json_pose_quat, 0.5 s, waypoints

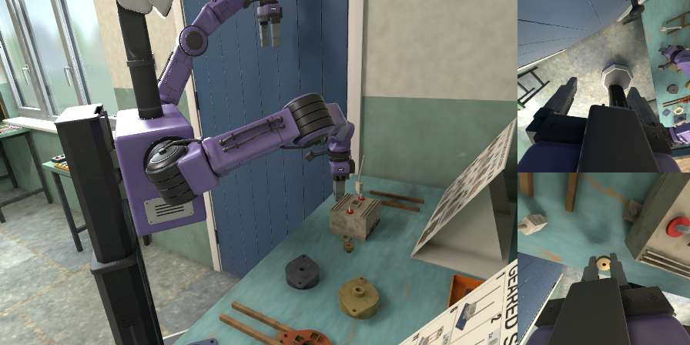R 565 -64 43, 0 0 -100, -41 -91 0, 24. L 509 300 503, 0 0 -100, 0 -100 0, 94. Base. Camera 25 -925 543, 29 88 -37, 94 -34 -8
{"right": {"position": [0.565, -0.064, 0.043], "rotation": [0.001, 0.978, -0.209, 0.001], "gripper": 0.024}, "left": {"position": [0.509, 0.300, 0.503], "rotation": [0.000, -1.000, 0.000, 0.000], "gripper": 0.094}, "base": [0.000, 0.000, 0.000]}

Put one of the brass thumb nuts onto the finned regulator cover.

{"right": {"position": [0.565, -0.065, 0.094], "rotation": [0.002, 0.924, 0.383, 0.001], "gripper": 0.000}, "left": {"position": [0.508, 0.300, 0.503]}}
